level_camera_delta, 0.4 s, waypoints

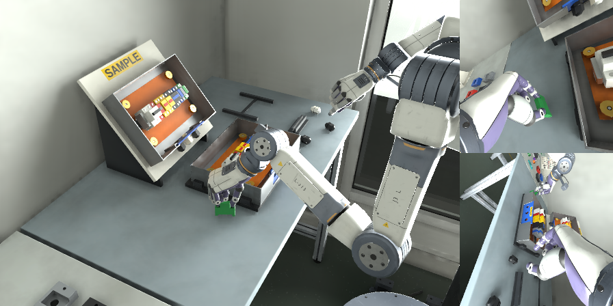R 325 699 1187, -45 85 26, -70 -16 -70, 17, tips 15 24 124, 15 69 126, 7 43 74, -10 41 66, -22 39 59. L -14 773 856, 0 100 0, 100 0 -7, 11, tips 15 -27 124, 15 -63 125, 6 -44 71, -9 -40 63, -21 -39 57. Base. Camera 837, 0 59 81, 100 0 0

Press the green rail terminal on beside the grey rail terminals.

R500500500500500500499t500500500i500500500m500500500l500500500 L511416534500511500489t502486496i502513496m500500496r499500495l500499496 B500500500
